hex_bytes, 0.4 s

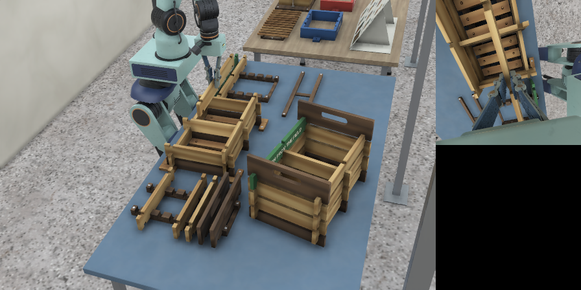R -78 942 1600, 1 100 1, -94 1 34, 11. Base. Camera 1944, -4 61 79, 100 7 0

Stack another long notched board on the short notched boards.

B0899E866800800800FF0800800800
